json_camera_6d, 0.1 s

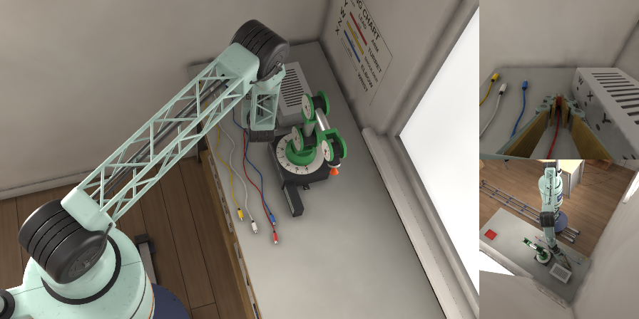R 59 -258 2063, -4 -47 88, 100 1 5, 13. Base. Camera 1718, 5 -47 -88
{"arm": {"position": [0.059, -0.258, 2.063], "rotation": [0.038, -0.883, -0.468, 0.998, 0.014, 0.054], "gripper": 0.013}, "base": [0.000, 0.000, 0.000]}

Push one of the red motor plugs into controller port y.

{"arm": {"position": [0.059, -0.263, 2.049], "rotation": [0.047, -0.883, -0.468, 0.999, 0.029, 0.045], "gripper": 0.000}, "base": [0.000, 0.000, 0.000]}
